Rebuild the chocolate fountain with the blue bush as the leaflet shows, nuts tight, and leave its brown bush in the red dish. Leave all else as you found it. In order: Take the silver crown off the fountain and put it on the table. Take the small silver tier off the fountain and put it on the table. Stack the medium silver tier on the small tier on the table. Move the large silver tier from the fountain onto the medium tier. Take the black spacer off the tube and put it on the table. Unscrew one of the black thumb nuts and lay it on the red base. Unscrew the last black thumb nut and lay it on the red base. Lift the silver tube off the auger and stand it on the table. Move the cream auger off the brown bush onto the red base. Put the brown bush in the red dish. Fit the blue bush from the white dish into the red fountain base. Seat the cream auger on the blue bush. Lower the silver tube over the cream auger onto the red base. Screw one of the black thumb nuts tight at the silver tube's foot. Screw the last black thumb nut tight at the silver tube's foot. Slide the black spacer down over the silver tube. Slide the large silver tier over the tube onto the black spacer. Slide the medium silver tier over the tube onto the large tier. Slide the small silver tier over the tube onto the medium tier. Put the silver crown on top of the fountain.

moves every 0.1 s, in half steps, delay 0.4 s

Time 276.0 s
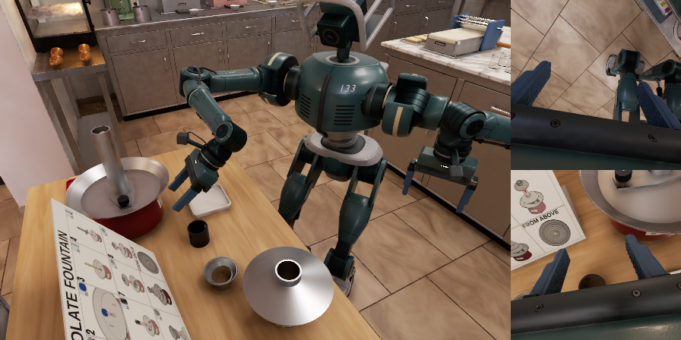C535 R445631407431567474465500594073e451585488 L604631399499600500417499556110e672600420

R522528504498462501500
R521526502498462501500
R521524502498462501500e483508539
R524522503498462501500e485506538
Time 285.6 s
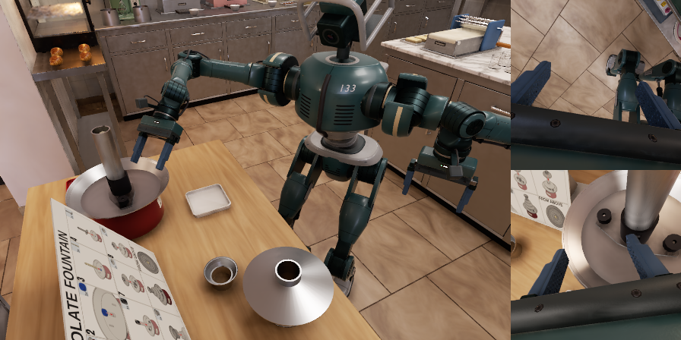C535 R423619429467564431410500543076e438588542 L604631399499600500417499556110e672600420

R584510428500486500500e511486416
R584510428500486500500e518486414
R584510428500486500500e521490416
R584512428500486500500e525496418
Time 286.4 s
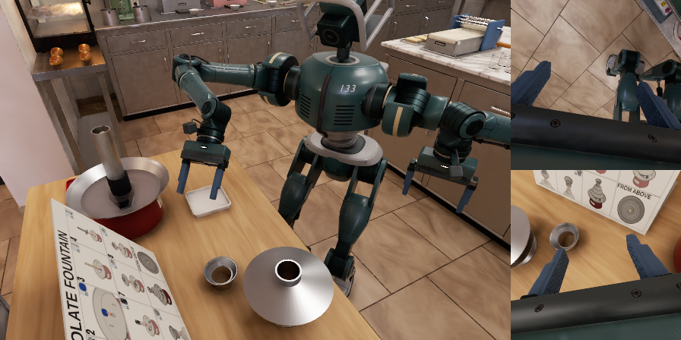C535 R462623399479565427404500527076e442582509 L604631399499600500417499556110e672600420

R590510434498486501500
R589510435500486500500
R588510438500488500500
R589510439500488500500
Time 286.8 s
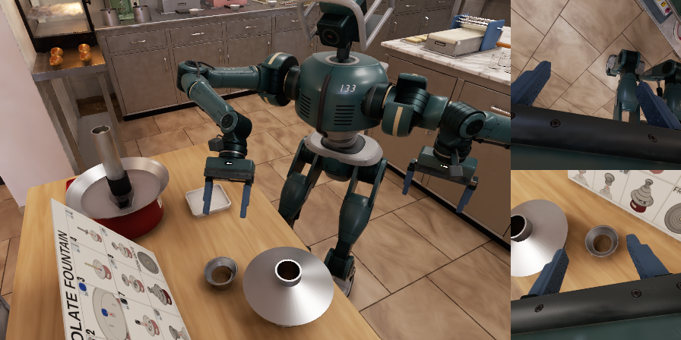C535 R480625383487565425401500516076e449582492 L604631399499600500417500556110e672600420

R587508443499490498500e564508442
R569506456499494498500
R547504469498496501500
R521502485
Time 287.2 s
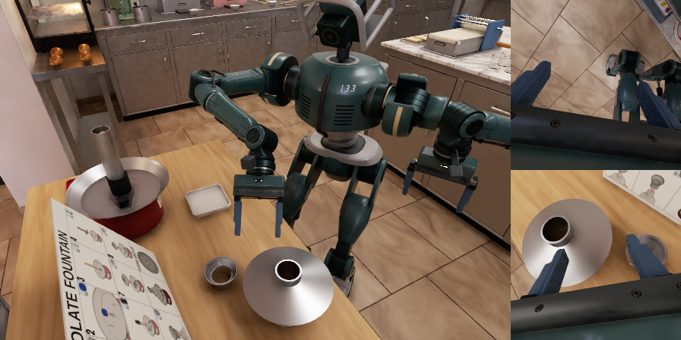C535 R499628370494565424400500507076e461584476 L604631399499600500417500556110e672600420

hold
R500498500
hold
R499502498
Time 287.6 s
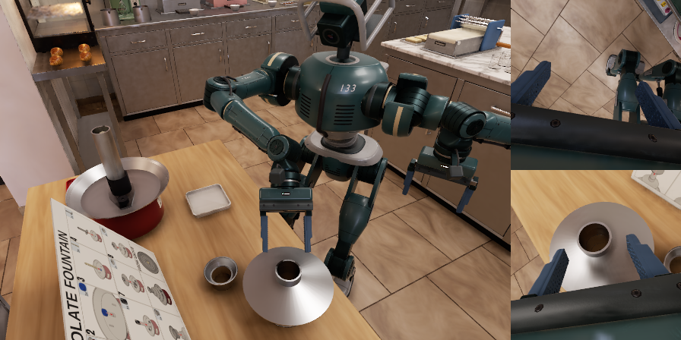C535 R512629361498565424400500503076e472586466 L604631399499600500417499556110e672600420

R499510488
R499520478
R501526470
R498528467
R500524473
R499518481
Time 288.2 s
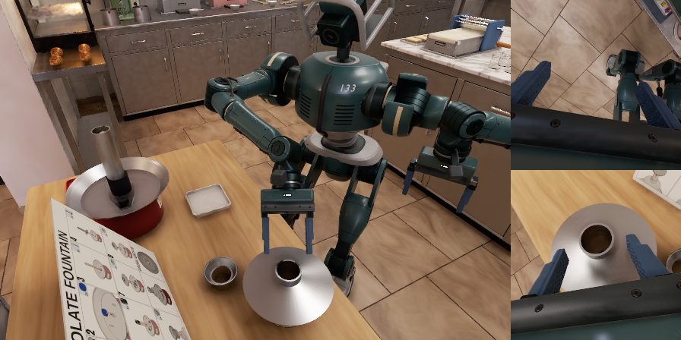C535 R512629360498564423400500503076e474587465 L604631399499600500417499556110e672600420

R499508491
R500502497
hold
R500500500500500500488
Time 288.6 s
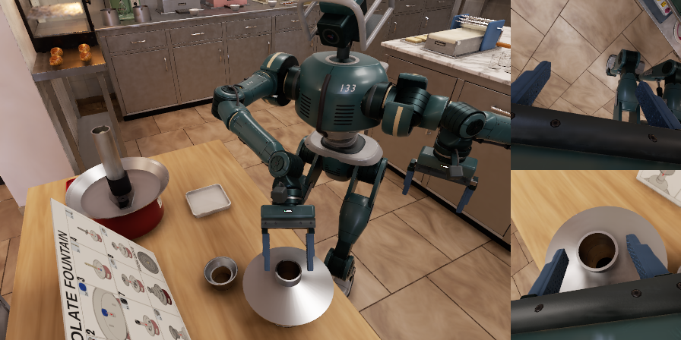C535 R512635354498564424400500502076e479591461 L604631399499600500417499556110e672600420

hold
hold
hold
R500500500500500500486
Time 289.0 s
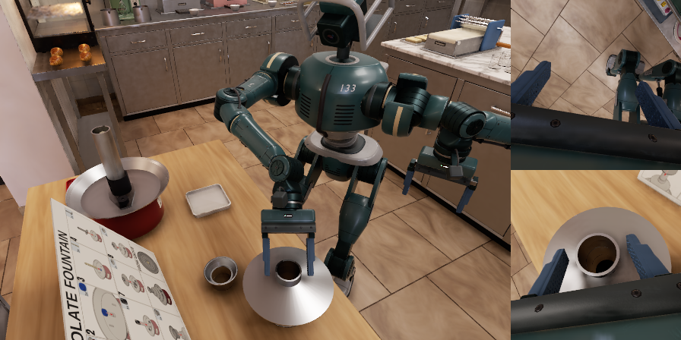C535 R512636352498564423400500502076e480592461 L604631399499600500417499556110e672600420

hold
hold
hold
hold
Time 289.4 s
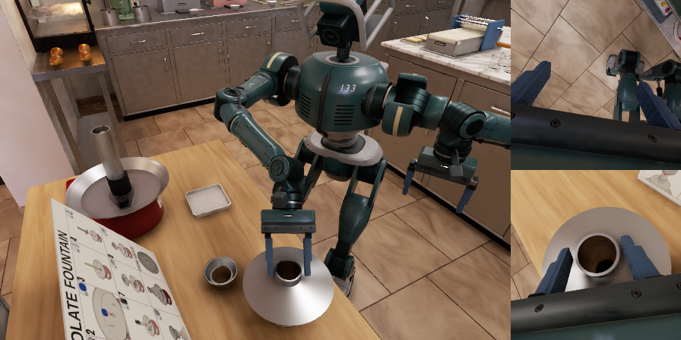C535 R512636352498564423400500502060e480592461 L604631399499600500417499556110e672600420

R500500500500500500496
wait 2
R497480502500502500500
R489462505500504500500
R468448518500512500500
R448448534500518500500
R426446548500524500500
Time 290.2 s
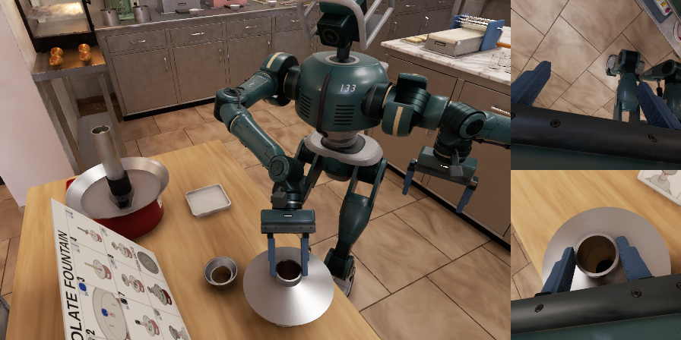C535 R512636352498564423400500502053e480592461 L604631399499600500417499556110e672600420

R414448556500528500500e448456547
R408448558500528500500e450456550
R408450558500528500500e454462550
R407448559500528500500e457466553
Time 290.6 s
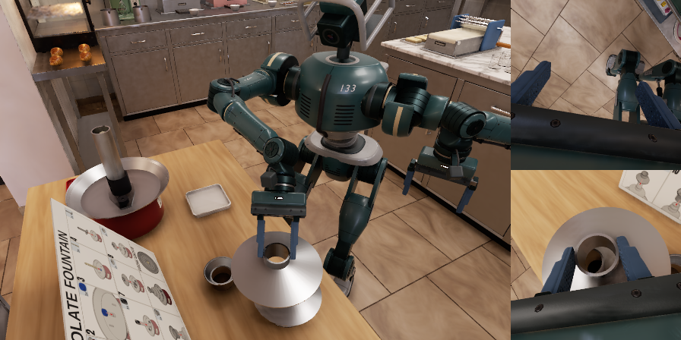C535 R504626358490565424401500512053e475587464 L604631399499600500417499556110e672600420

R407446559500526500500e459470553
R408446558500524500500e462472557
R410444556500524500500e468472555
R408442558500524500500
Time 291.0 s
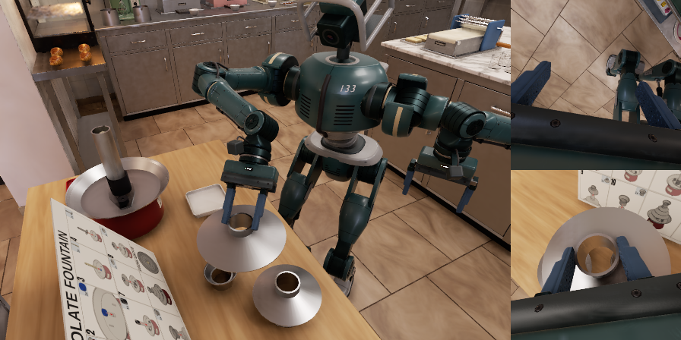C535 R485615370475565428405500532053e465578474 L604631399499600500417499556110e672600420

R412438555498524501500
R412436552498522501500
R414434551501520502500
R415432550500518500500
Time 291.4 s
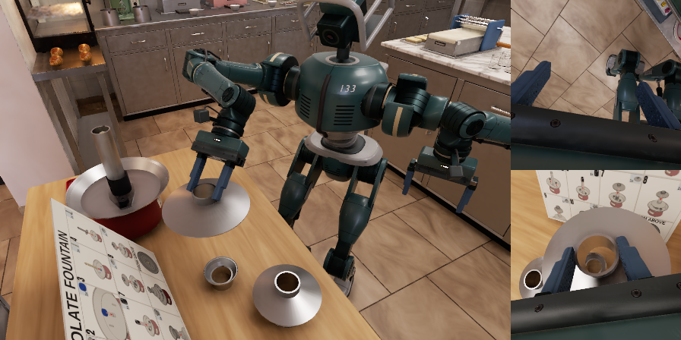C535 R466604382463565433413500549053e456572486 L604631399499600500417499556110e672600420

R418428546500516500500
R416432547500516500500e494478536
R413436550500514500500e494480536
R412452555498512501500
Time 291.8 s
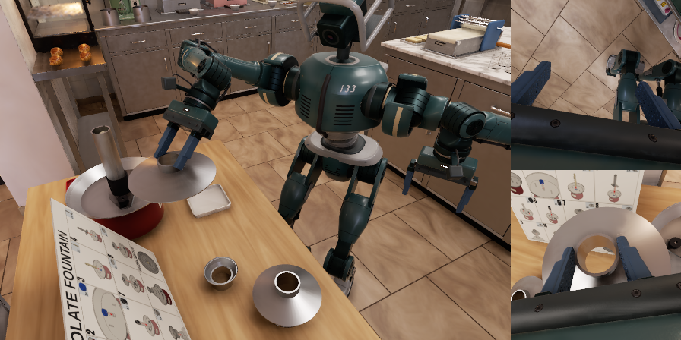C535 R448591394453564440421500561053e452568496 L604631399499600500417499556110e672600420

R406468562498510501500
R406486564501510502500
R407500566501508502500
R413510564500506500500
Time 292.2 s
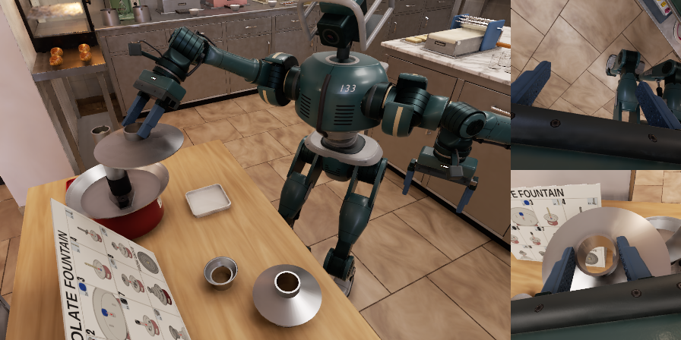C535 R430577404447565445428500569053e450564504 L604631399499600500417499556110e672600420

R424516559
R450516540
R475516520
R493510505
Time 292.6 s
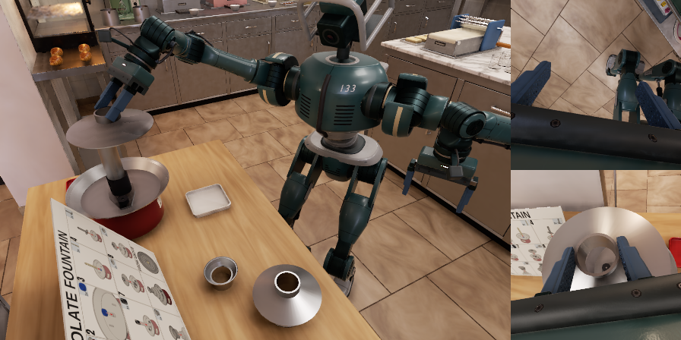C535 R410575418443564448432500574053e446566514 L604631399499600500417499556110e672600420

hold
hold
hold
R501506502
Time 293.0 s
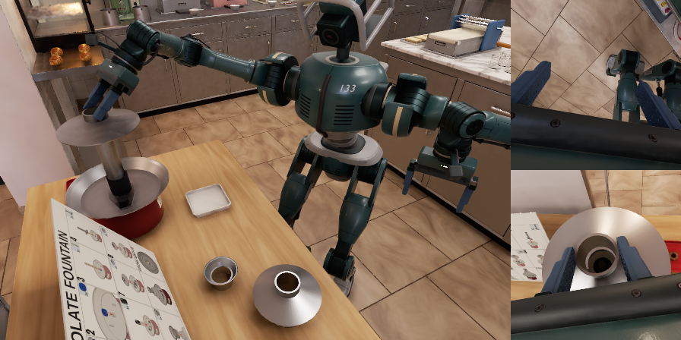C535 R401579425443565449433500574053e442571522 L604631399499600500417499556110e672600420

R501512502
R500518500e499500506
R500522500
R501538502
R501558502
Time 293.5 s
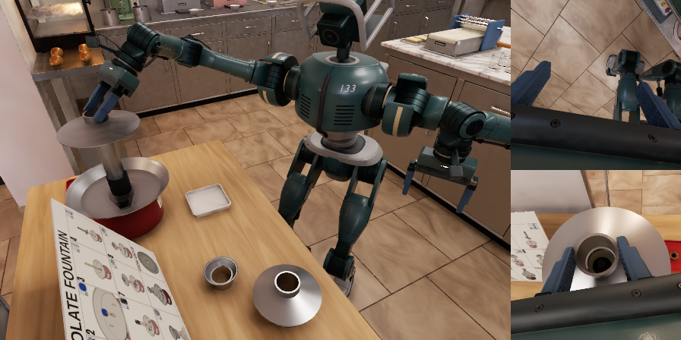C535 R401580425443565449433500574053e442571522 L604631399499600500417499556110e672600420

R500572500
R500576500
R503576500
R501574502
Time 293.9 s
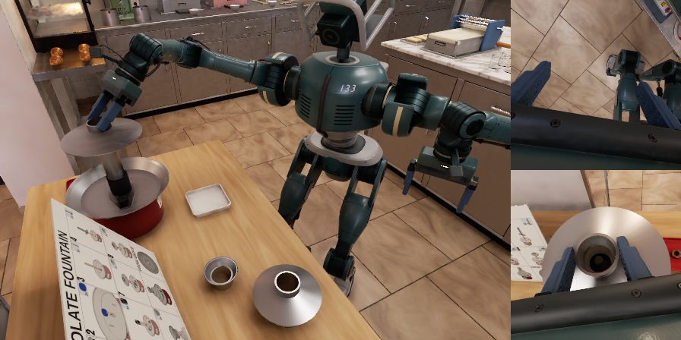C535 R401585425443564449433500574053e441573524 L604631399499600500417499556110e672600420

R503570500
R501562502e496516505
R501544502
R500524500
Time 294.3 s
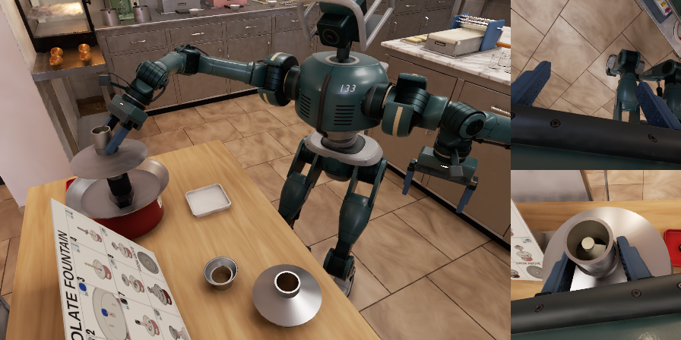C535 R400601425443564449433500574053e439579526 L604631399499600500417499556110e672600420

R502510499
hold
hold
R500502500500500500523
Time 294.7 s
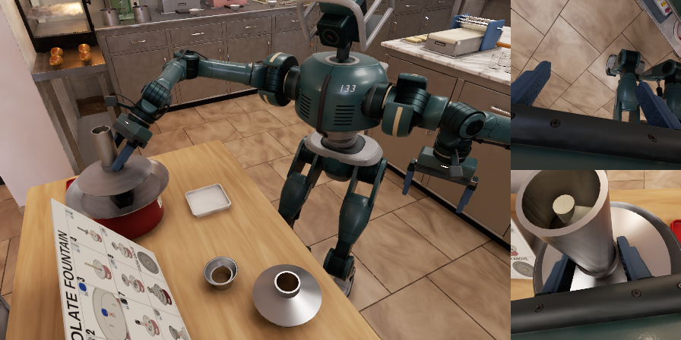C535 R400614425443564449433500574053e438583528 L604631399499600500417499556110e672600420

hold
hold
hold
hold
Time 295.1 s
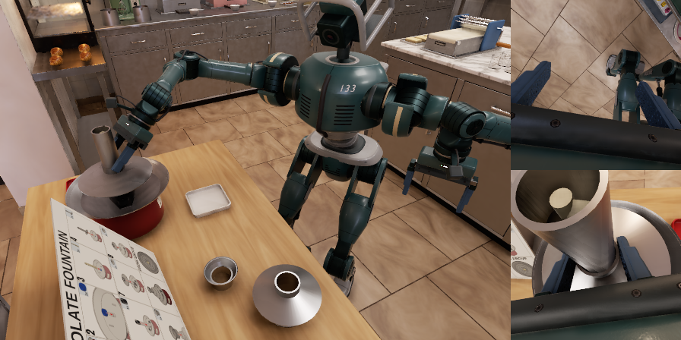C535 R401616425443564449433500574053e438584528 L604631399499600500417499556110e672600420

hold
R510490510
R520478518
R536472519
R549476514
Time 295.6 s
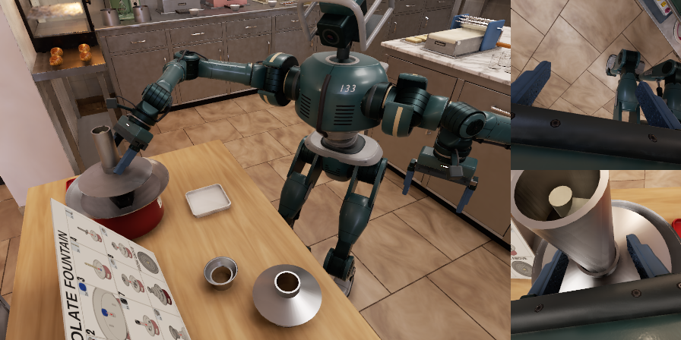C535 R401616425443564449433500574076e438584528 L604631399499600500417499556110e672600420

R572486501500496500500
R592498488500494500500e503486490
R606508476502490499500e504482475
R609516464502488499500
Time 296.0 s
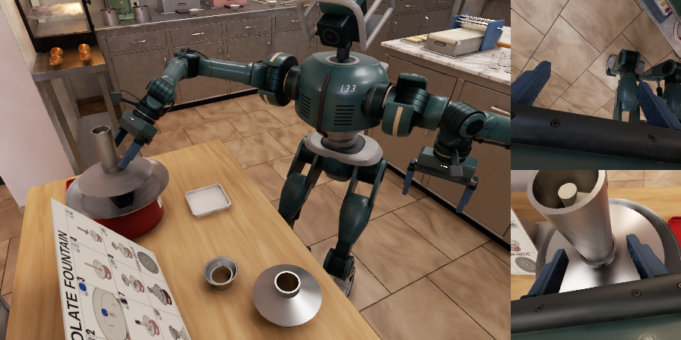C535 R403613427443564449433500574076e438583531 L604631399499600500417499556110e672600420

R605522455500484500500
R601526448500482500500
R596528439500480500500e511494433
R592528432500478500500e517494424
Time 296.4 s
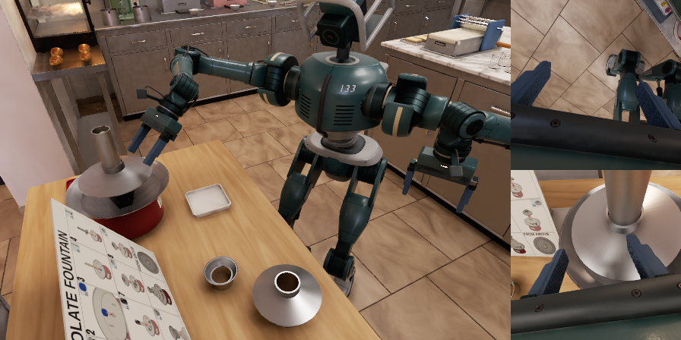C535 R423611426445564446430500571076e439580529 L604631399499600500417499556110e672600420

R590530426502476499500e518498426
R586530427499476498500e521506426
R586532427499476498500e526510425
R587530426500474500500
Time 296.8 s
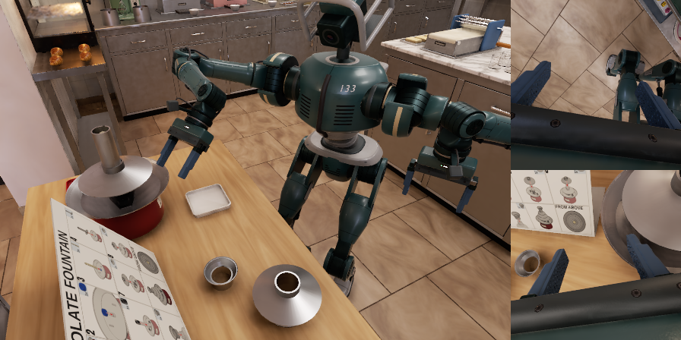C535 R444616415452564440422500562076e440579516 L604631399499600500417499556110e672600420

R587528426500472500500
R588530428500472500500
R588530428499474498500e540516432
R590530429499474498500e546516433
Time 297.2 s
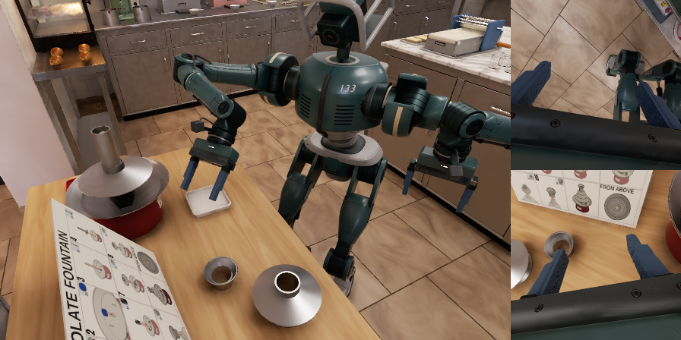C535 R463623399463564433412500548076e445580500 L604631399499600500417499556110e672600420

R592530430498474501500e550520435
R591530431498474501500e554522437
R590528434500476500500
R586526439500478500500
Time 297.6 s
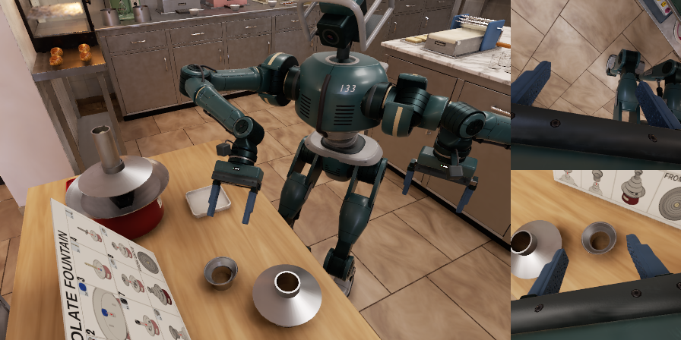C535 R482629383477565427405500530076e453584485 L604631399499600500417500556110e672600420

R571520452500482500500
R550512467499488498500
R523506484497494500500
R507502495
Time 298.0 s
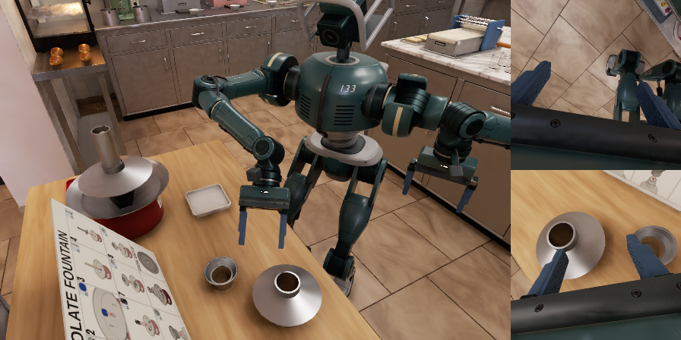C535 R501635369491565424401500512076e465588471 L604631399499600500417500556110e672600420

hold
hold
hold
hold
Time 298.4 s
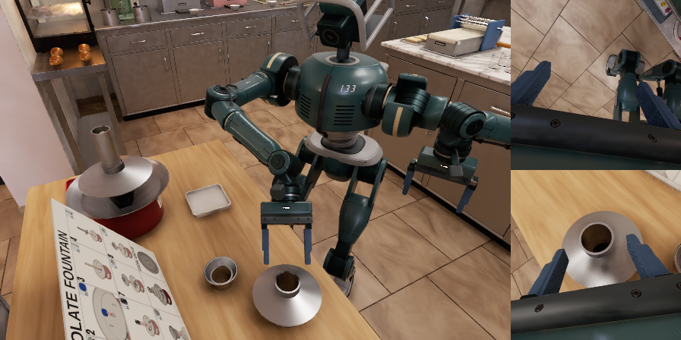C535 R512639361498564423400500503076e473592465 L604631399499600500417499556110e672600420

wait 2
R499500498
hold
R500500500
hold
R501504494
R500514483
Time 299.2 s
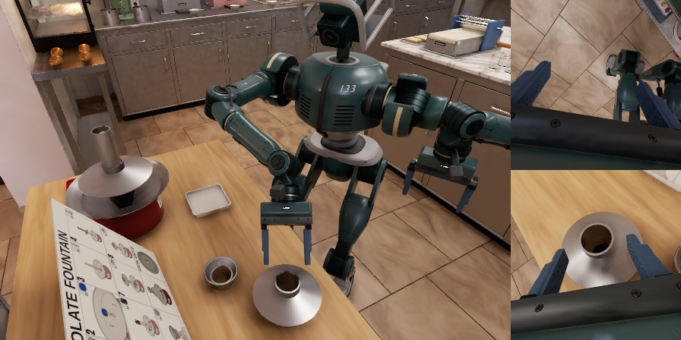C535 R512639361498564423400500503076e472592465 L604631399499600500417499556110e672600420

R500524473
R500528468
R498526470
R498522477
R500512486
